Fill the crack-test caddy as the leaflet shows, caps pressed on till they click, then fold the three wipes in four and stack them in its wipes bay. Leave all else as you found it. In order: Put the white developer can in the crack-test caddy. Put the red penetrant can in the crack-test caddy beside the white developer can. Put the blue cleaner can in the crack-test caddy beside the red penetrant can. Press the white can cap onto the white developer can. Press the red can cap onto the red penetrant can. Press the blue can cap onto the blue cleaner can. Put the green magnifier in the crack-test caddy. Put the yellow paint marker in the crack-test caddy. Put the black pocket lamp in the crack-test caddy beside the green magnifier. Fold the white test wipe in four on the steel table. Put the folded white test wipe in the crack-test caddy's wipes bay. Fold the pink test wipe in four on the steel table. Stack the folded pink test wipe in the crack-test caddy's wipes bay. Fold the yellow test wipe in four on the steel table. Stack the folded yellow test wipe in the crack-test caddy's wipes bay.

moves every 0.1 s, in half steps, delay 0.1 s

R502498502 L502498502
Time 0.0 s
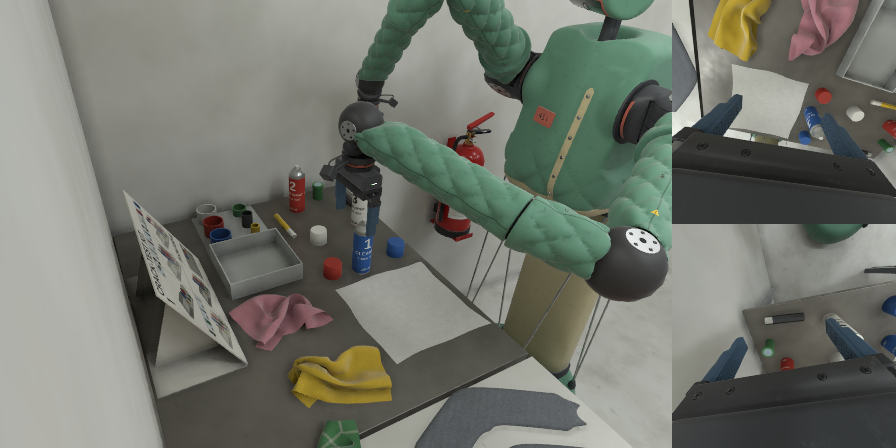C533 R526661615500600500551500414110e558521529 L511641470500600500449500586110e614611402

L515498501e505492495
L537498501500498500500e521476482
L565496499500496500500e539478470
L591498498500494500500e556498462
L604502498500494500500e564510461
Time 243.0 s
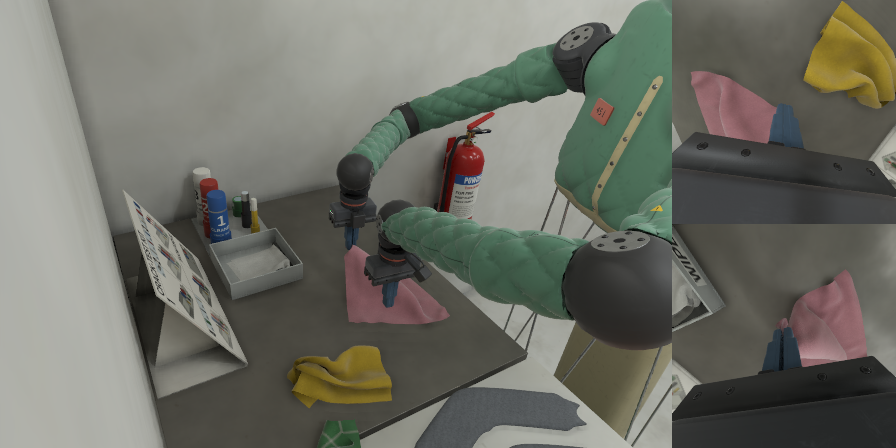C533 R509679505500600500593500536002e558636620 L530679451500600500408500461000e576573344

R460404483502486500500e461466479 L486402493500492500500e505452493
R465396487502488502500e449450467 L488398492500492500500e509454492
R473398487500490500500e449432478 L490396492500490500500e509454494
R473394487500490500500e448416484 L493398493500490498500e507456496
R477398488500492500500e454416485 L493400495500492500500e508456498
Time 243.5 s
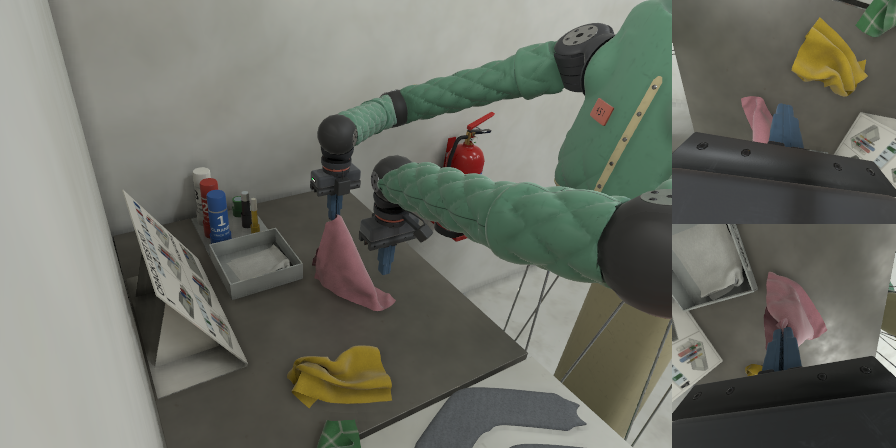C533 R499654501500600500588500547002e546620615 L527654449500600500412500453000e580559341

R482414491500494500500e463424489 L495414495500494500500
R489438496500494500500e475450489 L497438496500494500500
R495466497e486476489 L500466498
hold
hold
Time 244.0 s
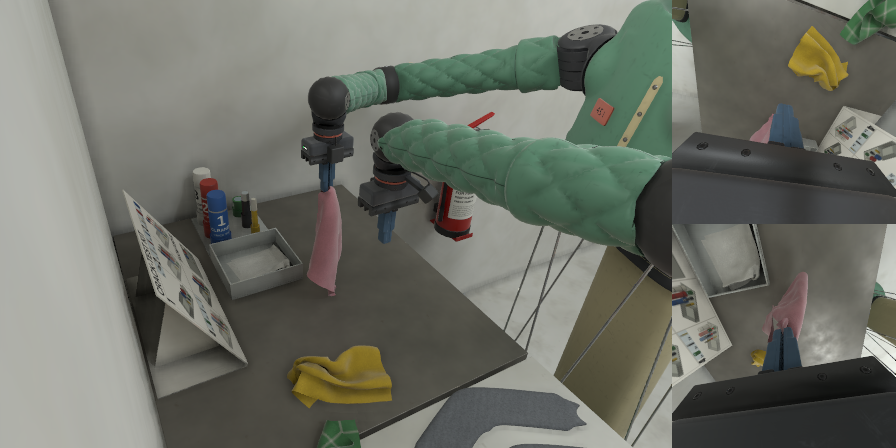C533 R495638499500600500586500551002e540608614 L525638449500600500414500449000e582552340

hold
hold
hold
hold
hold
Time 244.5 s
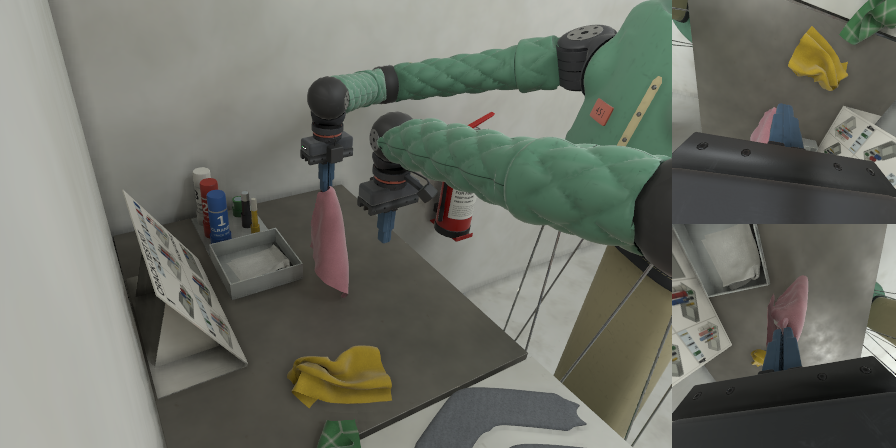C533 R495638499500600500586500551002e540608614 L525638449500600500414500449000e582552340

hold
R502496500
hold
hold
hold
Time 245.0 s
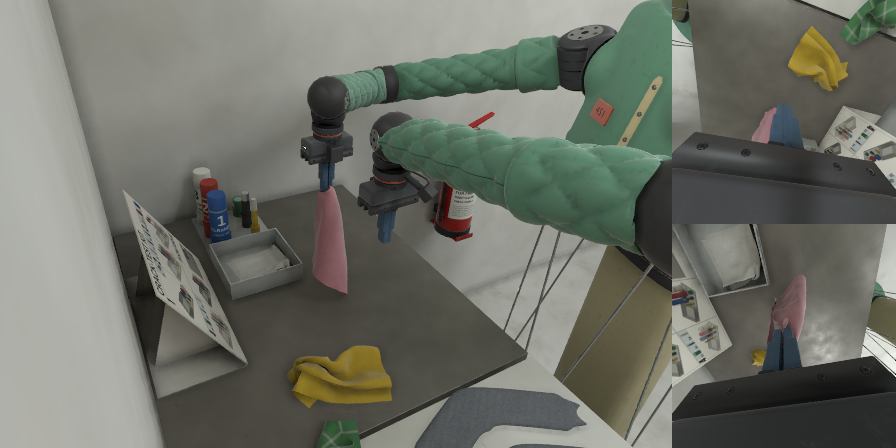C533 R495638499500600500586500551002e540608614 L525638449500600500414500449000e582552340

hold
hold
hold
hold
hold
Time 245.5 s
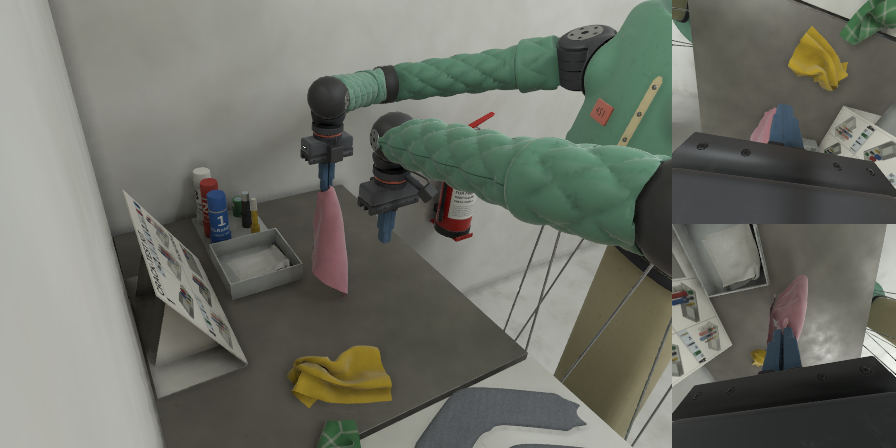C533 R495638499500600500586500551002e540608614 L525638449500600500414500449000e582552340

hold
hold
hold
hold
R505494497501494504500 L513498485500502500510
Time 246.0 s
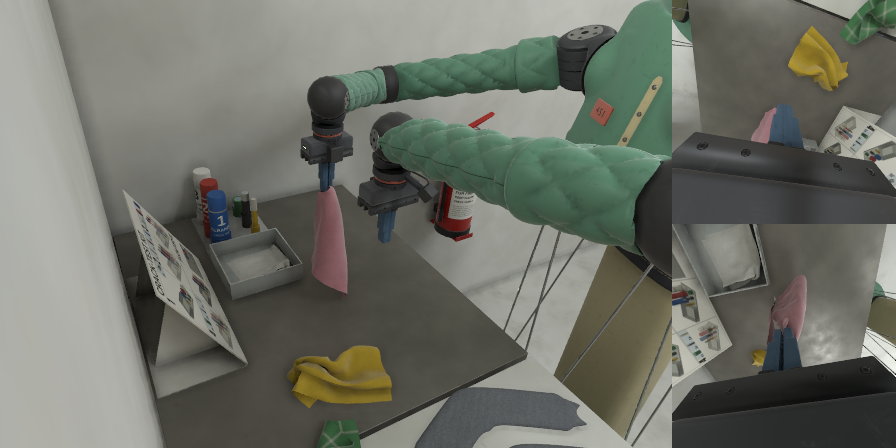C533 R495638499500600500586500551002e540608614 L525638449500600500414500449000e582552340

R507488495502486508500 L526500466500506500514
R510480490502478512500 L540502445500508500500
R511476486505472513500 L550506431500510500508
R511476484505468515500 L557514426500510500500
R511476484503468516500 L560526433500512500506e558520452
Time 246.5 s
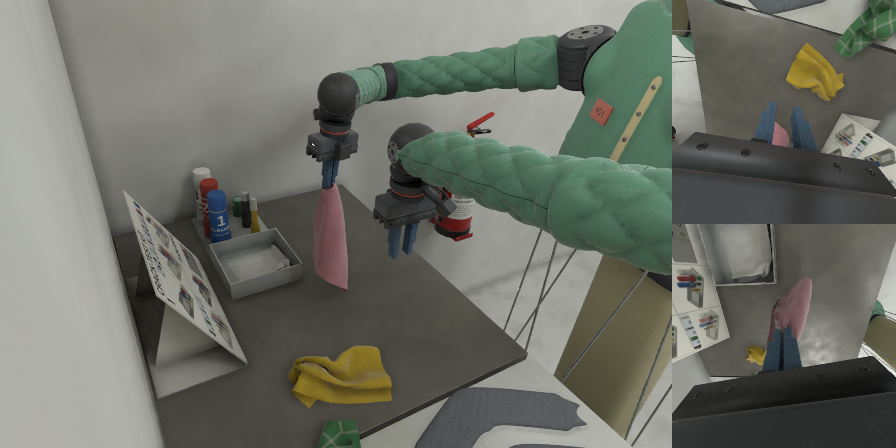C533 R497634497490599502574506567002e539605614 L535640435500600500410500455022e595554328

R511478484503468516500 L560538441500514500500e555522457
R513480485503468516500 L559544450500518500505
R515484483503468516500 L559550456500518498500
R515482481503468516500 L557550460500516498503
R515486481499468516500 L549544468500512500500
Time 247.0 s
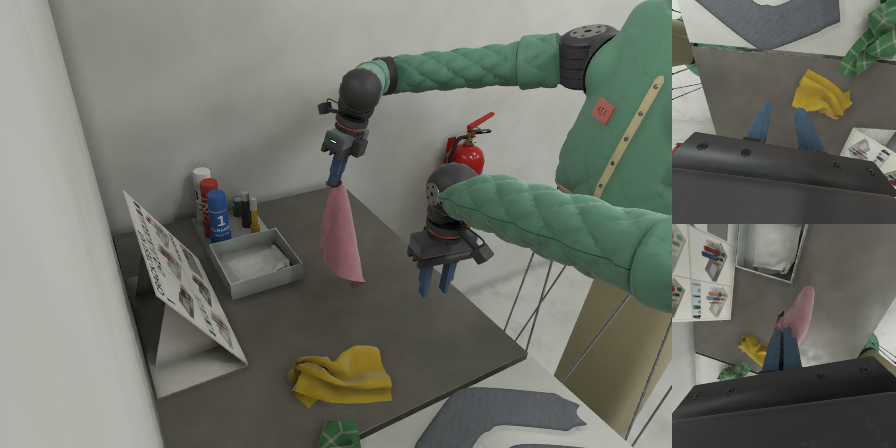C533 R500629492475597500550513586002e538601613 L550652421500600500405500469036e610561317

R515490483495468517500 L536532477498508500500
R513492485493468516500 L520514490498506500500
R511492486491470514500 L506502501
R511492486491468516500 L501498504500500500500
R515494483491468516500
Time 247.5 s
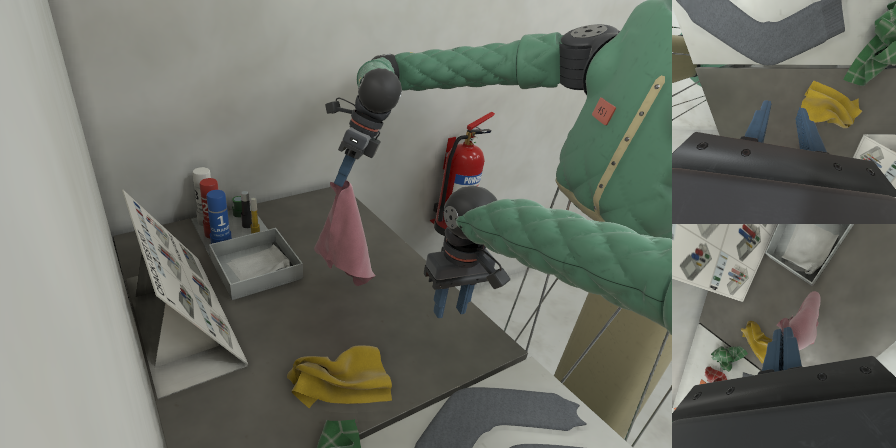C533 R503628487463592485520523595002e540601617 L555657418500600500404500473036e615564314

R517492480493468516500
R518492480493470516500
R518494478491470516500
R518496478491468516500 L502496502
R518496480491468516500
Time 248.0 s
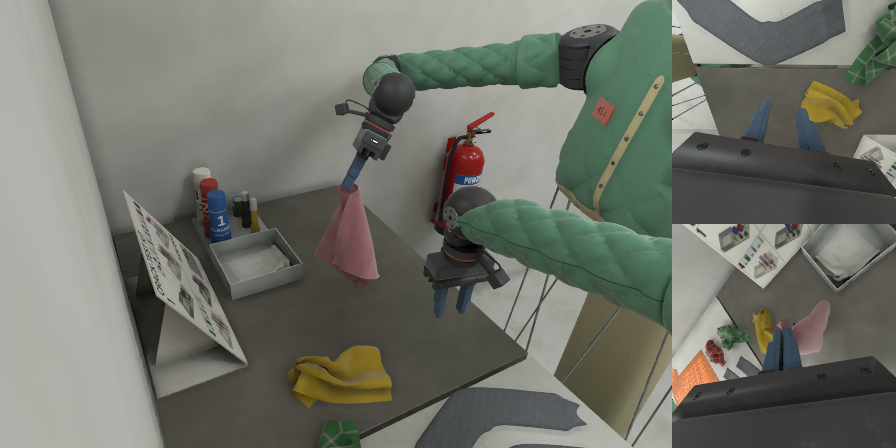C533 R507627481457585468489530595002e543602622 L555657418500600500404500473036e615564314

R519494482493468516500
R520494480493468516500
R520492480491468516500
R520494480491468516500
R520494480493470514500
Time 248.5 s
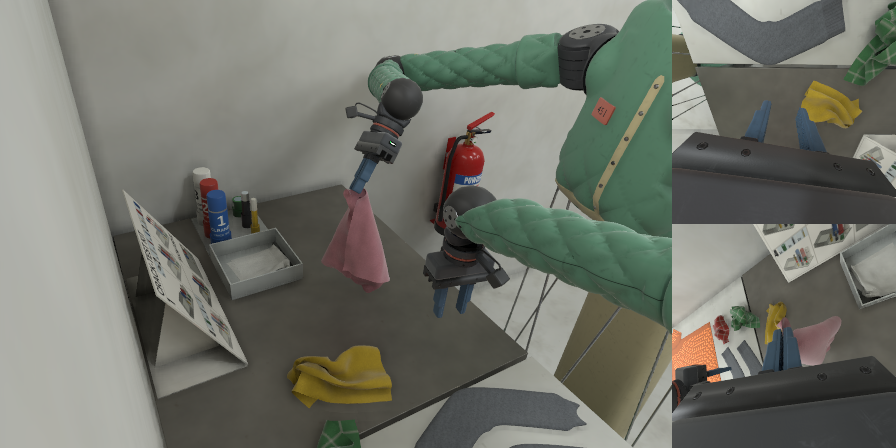C533 R511626475457575450458533585002e546604626 L555657418500600500404500473036e615564314

R517496484494476511500
R514496489494482509500
R509496494
R504496499498496502500
hold
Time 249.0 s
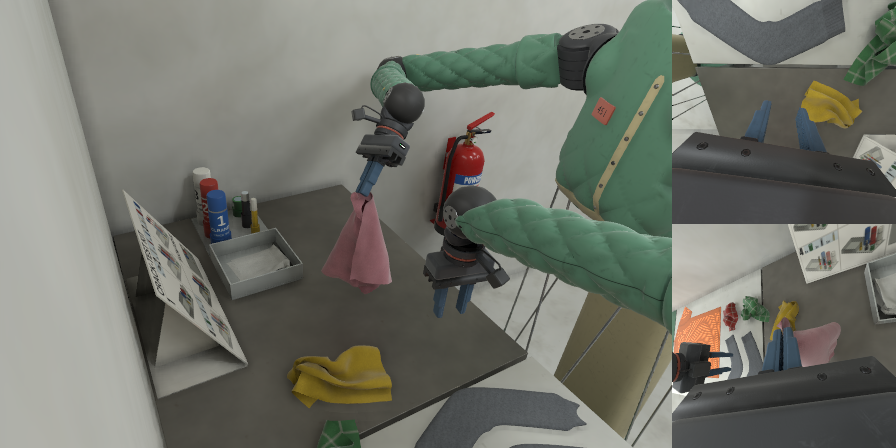C533 R514625472460571442445532577002e548605628 L555657418500600500404500473036e615564314

hold
hold
hold
hold
R503498504 L501496504
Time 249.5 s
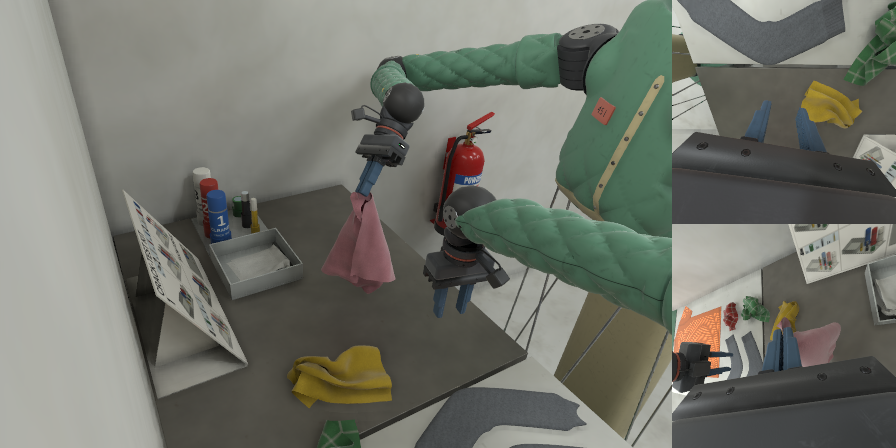C533 R514625472460571442445532577002e548605628 L555657418500600500404500473036e615564314

hold
hold
L502498502
hold
hold
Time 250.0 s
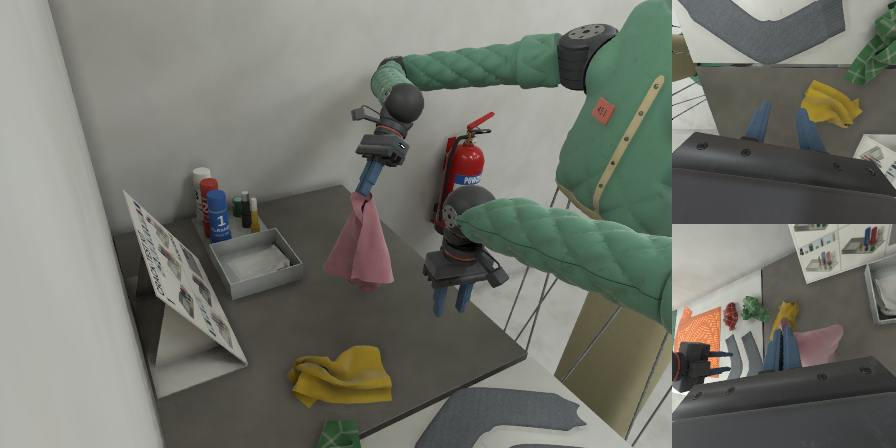C533 R514625473460571442445532577002e548605629 L554657418500600500404500473036e614564314

hold
hold
hold
hold
hold
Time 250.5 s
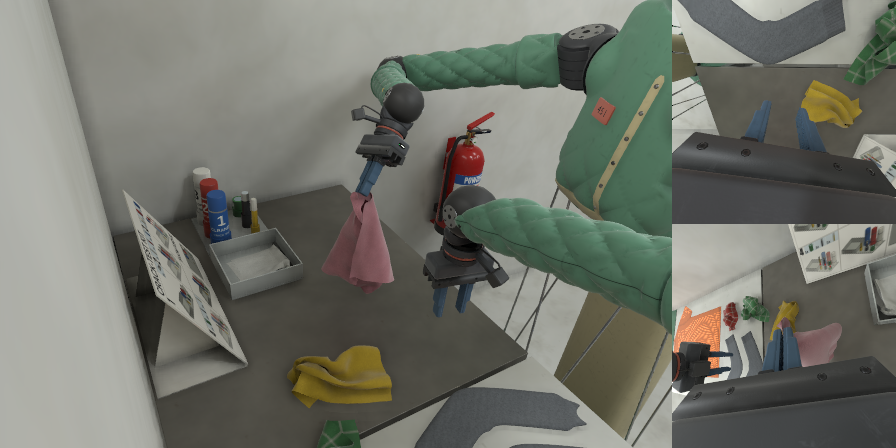C533 R514625473460571442445532577002e548605629 L554657418500600500404500473036e614564314

hold
hold
hold
hold
L493498504504506499500
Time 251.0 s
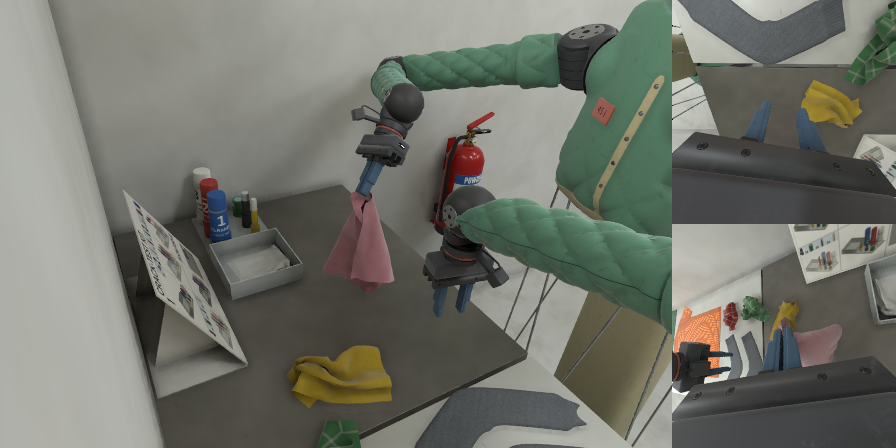C533 R514625473460571442445532577002e548605629 L554657418500600500404500473036e614564314

L480500504510512500503e495502503
L466502505516520499500e491504506
L458502506520526498504
L453504507522528500500
L452504505522528500500
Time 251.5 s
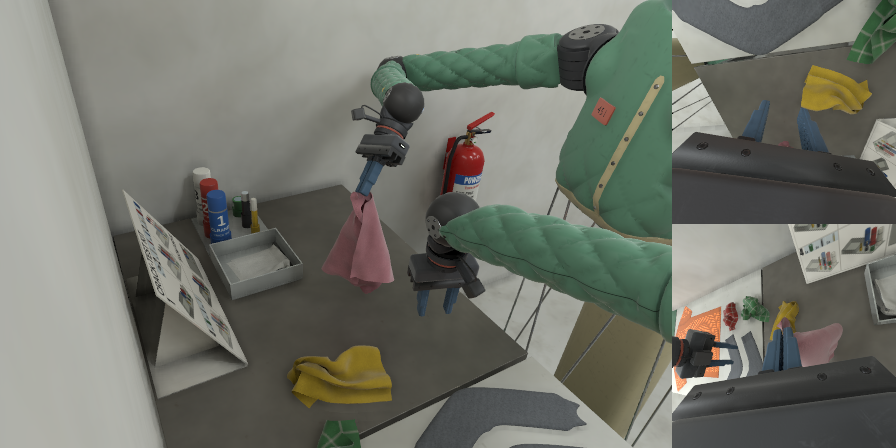C533 R514625473460571442445532577002e548605628 L545658419503599514400504492040e614565314

L454504507522528500500
L453502507522528500503
L453502507522528498500
L454502507522528498500
L457502510522528500500e467522519
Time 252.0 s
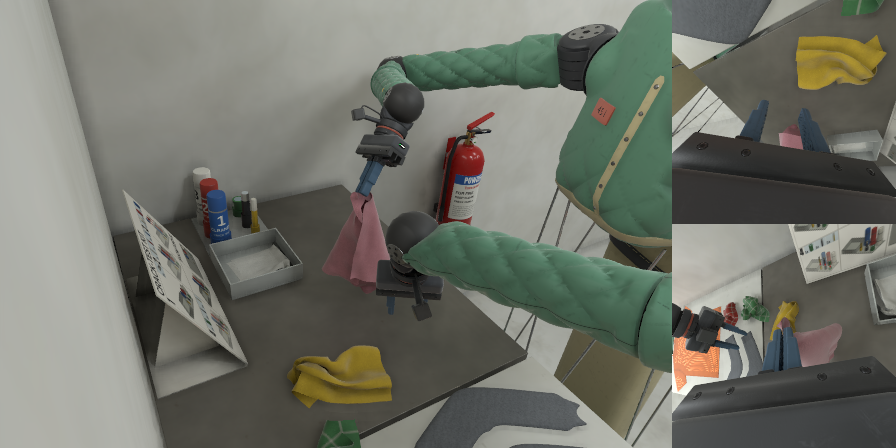C533 R514625473460571442445532577002e548605628 L532659421511594532402505519043e611571316

L458502512522528500503
L458502516522526500500
L459504518522528498500
L461504520519528494500
L460504524518528488500
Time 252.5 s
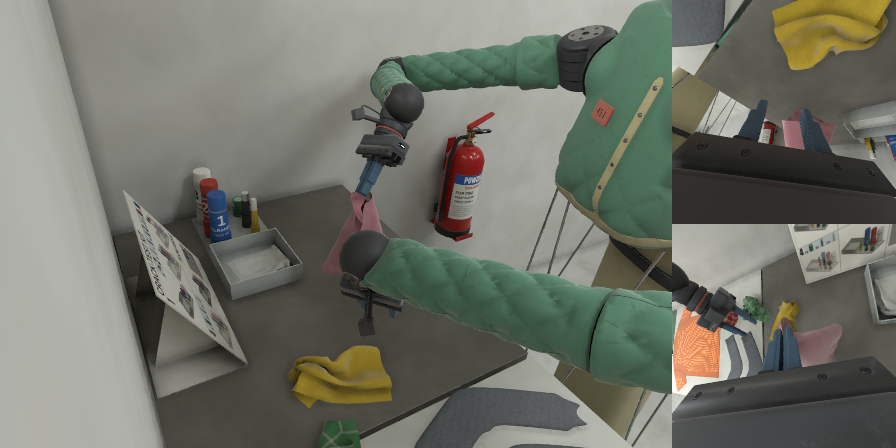C533 R514625473460571442445532577002e548605629 L520661424523586546410501544046e602578322

L459504529516528487500
L460504534518528486503
L462504536518528486500
L465504540518528486500
L467504539516528487500e428534578
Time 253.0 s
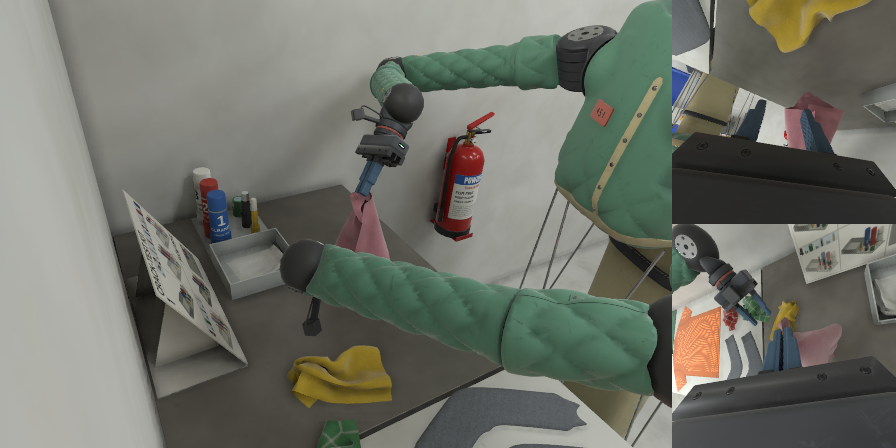C533 R513625473460571442445532577002e548605628 L510663433546574550424503565049e586587336

L471502538516528487500e425532584
L474502536518528486500
L479504539518526486500
L478508555514524487500
L482512573510520488500
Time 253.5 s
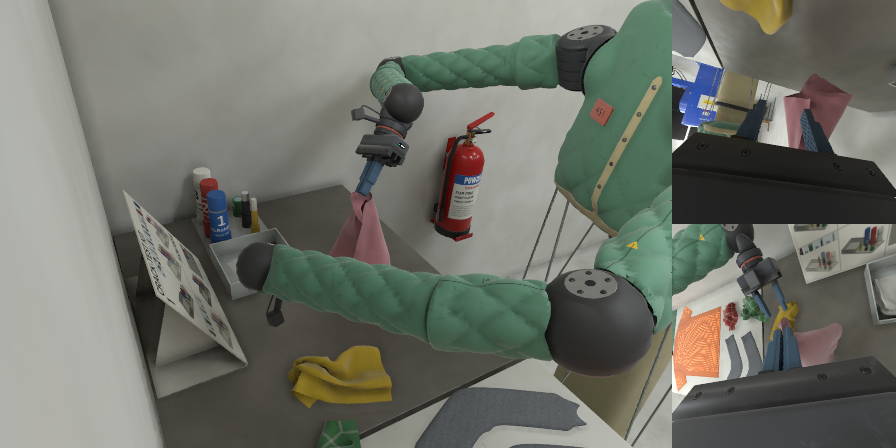C533 R513625473460571442445532577002e548605629 L502664443566559546442500582049e571595354

L490512575506514489500e444534597
L499508557504510491500e460524575
L504502530
hold
hold
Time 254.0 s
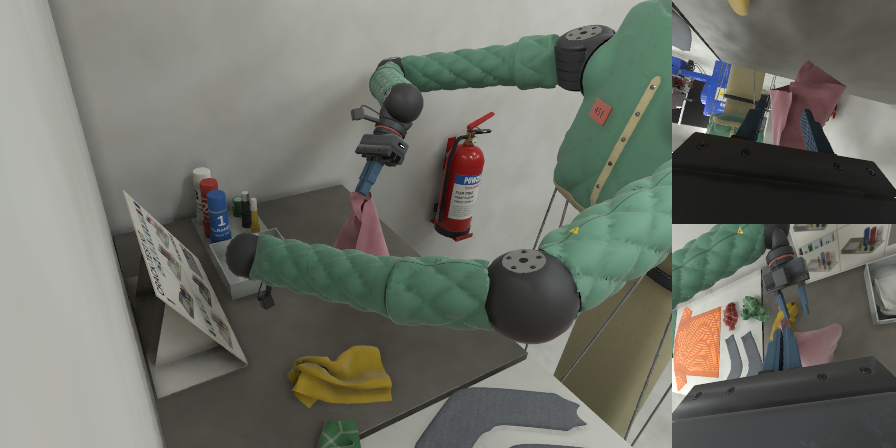C533 R513625473460571442445532577002e548605628 L501667456573553543449500586049e564599366

hold
hold
hold
L502498500
L502498498
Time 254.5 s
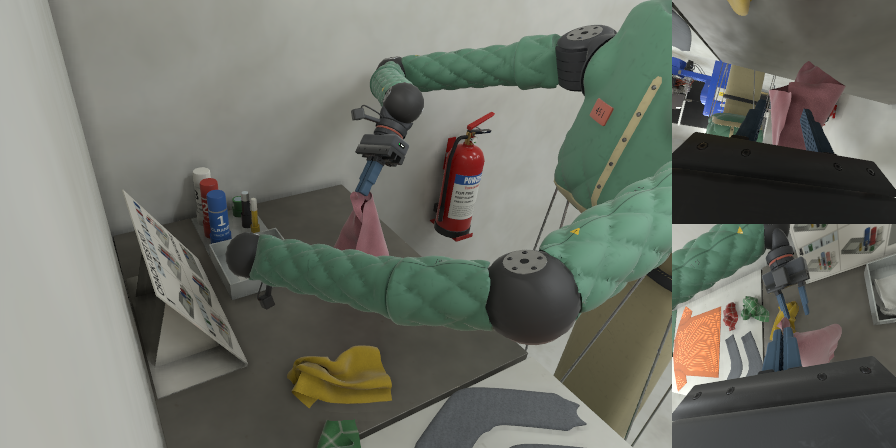C533 R513625473460571442445532577002e548605629 L500667456573553543449500586049e563599367

hold
hold
hold
hold
hold
